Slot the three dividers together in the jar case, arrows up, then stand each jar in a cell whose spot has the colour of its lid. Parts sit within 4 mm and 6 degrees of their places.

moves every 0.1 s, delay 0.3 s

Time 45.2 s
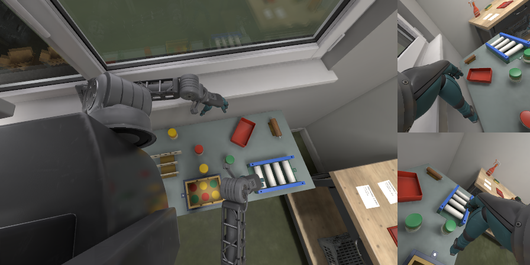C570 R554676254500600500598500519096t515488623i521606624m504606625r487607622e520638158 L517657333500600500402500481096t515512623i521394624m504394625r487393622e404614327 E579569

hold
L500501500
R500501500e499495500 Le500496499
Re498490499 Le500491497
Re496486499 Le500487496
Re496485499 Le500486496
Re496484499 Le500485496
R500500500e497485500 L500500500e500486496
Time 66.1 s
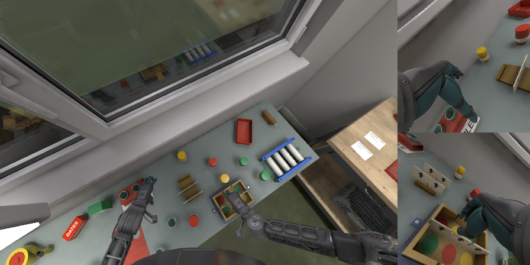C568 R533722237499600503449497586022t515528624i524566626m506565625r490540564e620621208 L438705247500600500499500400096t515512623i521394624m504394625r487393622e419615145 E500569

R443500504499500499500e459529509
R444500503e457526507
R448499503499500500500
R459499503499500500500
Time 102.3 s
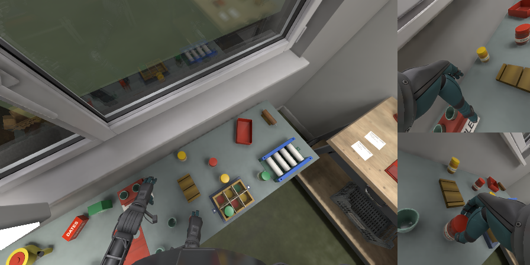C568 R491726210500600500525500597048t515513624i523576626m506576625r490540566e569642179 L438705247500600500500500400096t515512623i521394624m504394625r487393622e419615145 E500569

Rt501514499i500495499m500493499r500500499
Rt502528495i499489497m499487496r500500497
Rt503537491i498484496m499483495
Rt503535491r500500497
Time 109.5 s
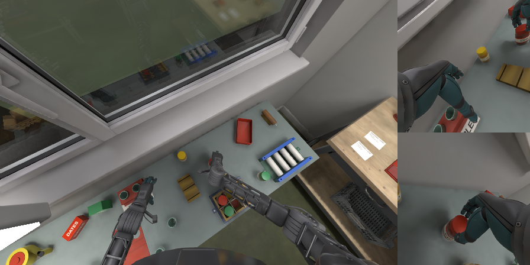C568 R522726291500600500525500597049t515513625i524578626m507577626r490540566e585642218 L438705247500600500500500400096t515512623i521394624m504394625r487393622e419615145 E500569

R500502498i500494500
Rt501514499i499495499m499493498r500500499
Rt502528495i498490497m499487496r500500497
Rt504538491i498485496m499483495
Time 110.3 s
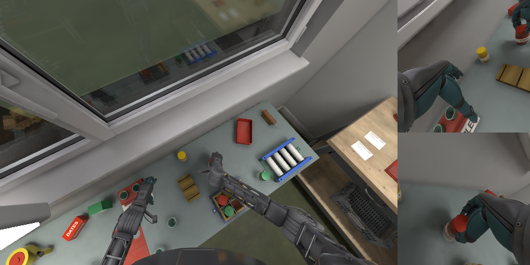C568 R522726291500600500525500597044t515514624i524573625m506573625r490540562e585642218 L438705247500600500499500400096t515512623i521394624m504394625r487393622e419615145 E500569

R500476500
R502460499r500501497
R504450494e520492496
R510450483e526490491
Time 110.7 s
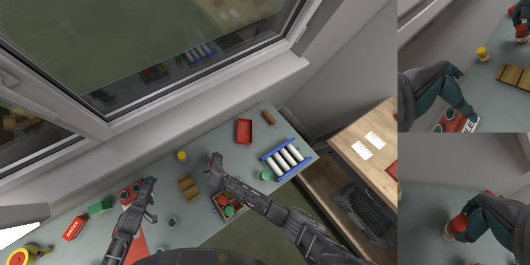C568 R522720290500600500525500597044t515515624i524573625m506573625r490541559e587642217 L438705247500600500499500400096t515512623i521394624m504394625r487393622e419615145 E500569

R516457471r500501498e530487484
R522468460e533484477
R525477455e534481474
R526486452e533478473
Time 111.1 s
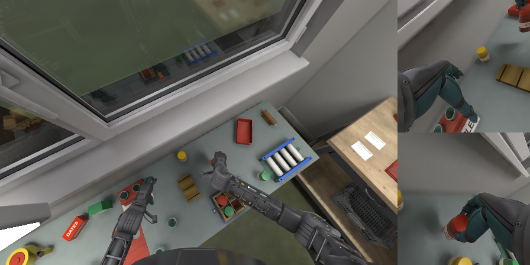C568 R527701282500600500525500597044t515515624i524573625m506573625r490542556e598638213 L438705247500600500499500400096t515512623i521394624m504394625r487393622e419615145 E500569

R527492451e532474474
R527497450e530471476
R527499450e528470478
R527499450500501500500e527468481
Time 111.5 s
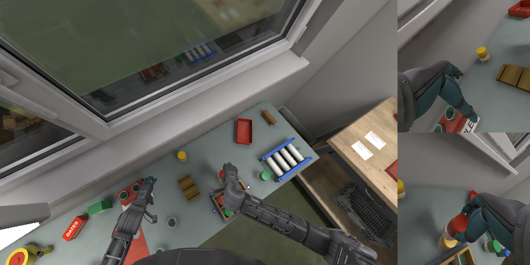C568 R538696261500600501525500597044t515515624i524573625m506573625r490542556e612628202 L438705247500600500499500400096t515512623i521394624m504394625r487393622e419615145 E500569

R527501450
R526507453
R523514458
R516519472
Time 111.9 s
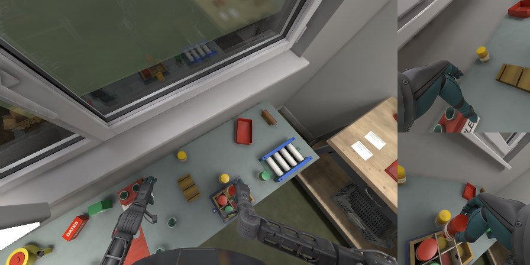C568 R549697240499600501525499597044t515515624i524573625m506573625r490542556e623615193 L438705247500600500499500400096t515512623i521394624m504394625r487393622e419615145 E500569

R508520486
R502513496
hold
hold
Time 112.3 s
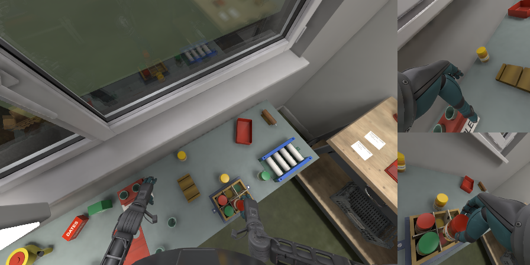C569 R557704230499600501525499597044t515515624i524573625m506573625r490542556e629609190 L441704247500600500500500400096t515512623i521394624m504394625r487393622e423614144 E500569

hold
R500503501499500499500
R500508501
R500512501
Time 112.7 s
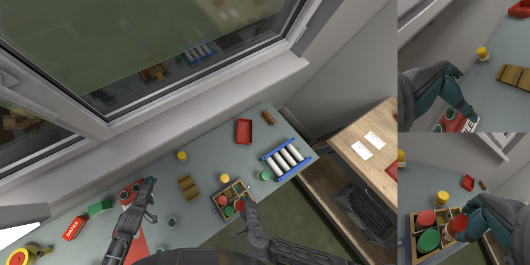C568 R554705230499600501525500597044t515515624i524573625m506573625r490542556e626611189 L438705247500600500499500400096t515512623i521394624m504394625r487393622e419615145 E500569

R499515500
R500523500
R500528500e489514501
R500528500t501535490r500501500e489514502
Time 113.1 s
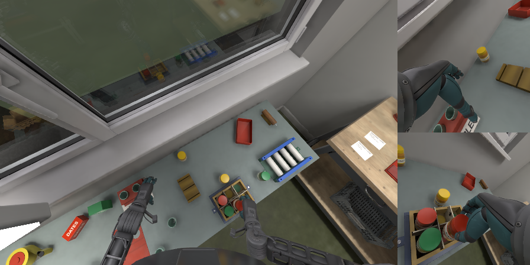C568 R554710230500600500525500597044t515515624i524573625m506573625r490542556e624613189 L438705247500600500499500400096t515512623i521394624m504394625r487393622e419615145 E500569

R500524500
R500518500
R500511500
R500504501
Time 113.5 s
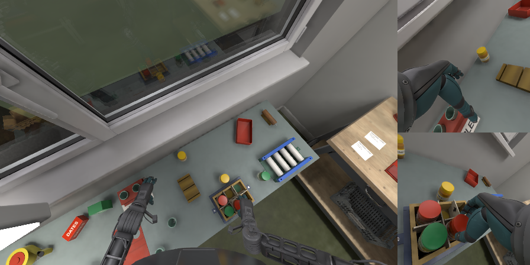C568 R554722230500600500526500597044t514515624i524573625m506573625r490543556e619619189 L438705247500600500499500400096t515512623i521394624m504394625r487393622e419615145 E500569

hold
hold
R501501500t503527494i498487497m500487496
Rt501509499i499496499m500495499
R501500500t500499500i500501500m500501500
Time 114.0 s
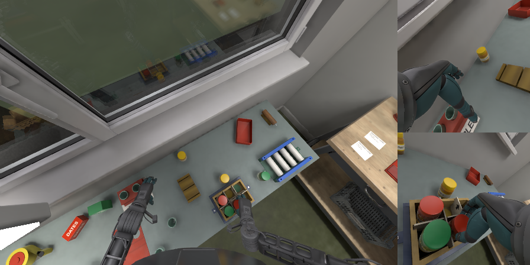C568 R554725230500600500525500597045t513514624i524573625m506573625r490543556e618620189 L438705247500600500499500400096t515512623i521394624m504394625r487393622e419615145 E500569

R500498499t500497500i500503500m500503500
R500490499t500496500i500505500m500505500
R499481502t501489500i500516500m500516500r500498504
R495476514t501492500i500514500m500513500r500499505
R490477528t501496500i500509500m500509500r500499505
R484485541r500499506
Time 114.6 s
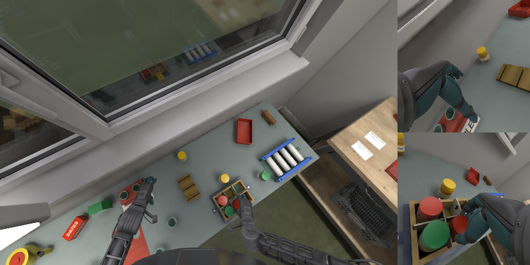C568 R554721230500600500526500597057t514508624i524580625m506580625r490543556e619618188 L438705247500600500499500400096t515512623i521394624m504394625r487393622e419615145 E500569

R480494547t501501500e487518518
R479499549r500499504e483521521
R481500547e483520520
R486500537e485516516
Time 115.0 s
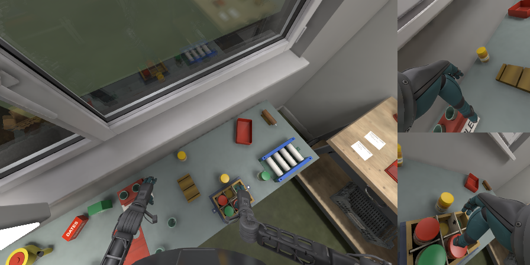C568 R547714248500600500526500597070t515504624i524589625m506589625r490541564e617622193 L438705247500600500499500400096t515512623i521394624m504394625r487393622e419615145 E500569

R490500526
R495500513
hold
hold
